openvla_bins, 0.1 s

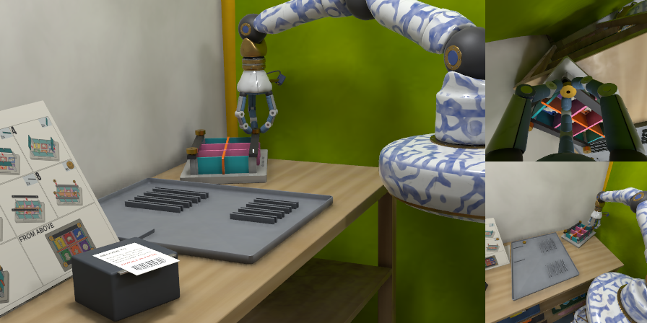R 33 -87 2074, 3 98 21, 16 20 -97, 22, tips 0 -15 145, 18 8 146, -19 12 146. Base. Camera 1286, -4 -97 -24

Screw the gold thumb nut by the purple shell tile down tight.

128 128 128 129 167 137 11 128 129 128 126 128 128 128 127 128 128 128 128
